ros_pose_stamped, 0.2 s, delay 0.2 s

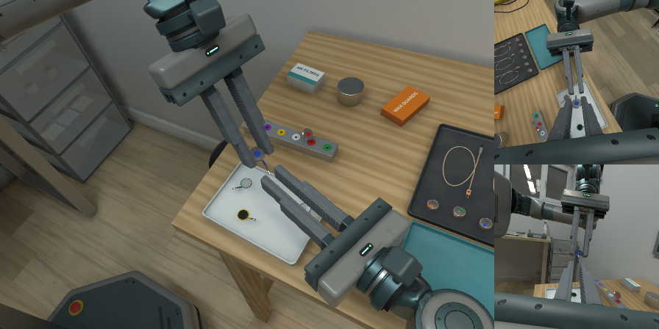R 585 0 148, -42 91 0, 91 42 0, 14. L 569 37 177, 19 -40 -90, -90 -43 0, 20. Camera 538 -269 572, 3 59 -81, 96 -25 -15
right_pose: {position: {x: 0.5848, y: 0.0001, z: 0.1476}, orientation: {x: -0.381, y: -0.595, z: -0.379, w: 0.598}}
right_gripper: {position: 0.0136}
left_pose: {position: {x: 0.5695, y: 0.0370, z: 0.1775}, orientation: {x: 0.824, y: -0.520, z: 0.190, w: 0.122}}
left_gripper: {position: 0.0204}

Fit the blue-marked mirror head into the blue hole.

right_pose: {position: {x: 0.6289, y: -0.0919, z: 0.1481}, orientation: {x: -0.391, y: -0.613, z: -0.369, w: 0.579}}
left_pose: {position: {x: 0.5786, y: 0.1229, z: 0.1666}, orientation: {x: 0.849, y: -0.496, z: 0.149, w: 0.104}}
left_gripper: {position: 0.0003}
